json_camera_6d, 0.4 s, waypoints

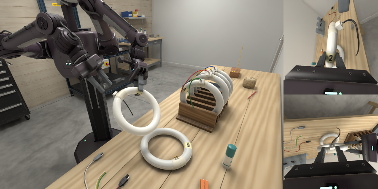R -145 -32 567, 61 75 24, 50 -60 62, 36. L -12 -15 612, 5 86 -50, -43 47 77, 30. Camera 467, -5 -89 -45
{"right": {"position": [-0.145, -0.032, 0.567], "rotation": [-0.612, 0.259, 0.747, 0.501, -0.604, 0.620], "gripper": 0.036}, "left": {"position": [-0.012, -0.015, 0.612], "rotation": [-0.900, -0.176, -0.399, -0.433, 0.471, 0.768], "gripper": 0.030}}

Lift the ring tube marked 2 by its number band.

{"right": {"position": [-0.144, -0.031, 0.568], "rotation": [-0.613, 0.261, 0.746, 0.500, -0.603, 0.621], "gripper": 0.036}, "left": {"position": [-0.015, -0.013, 0.609], "rotation": [-0.905, -0.175, -0.387, -0.422, 0.476, 0.772], "gripper": 0.000}}
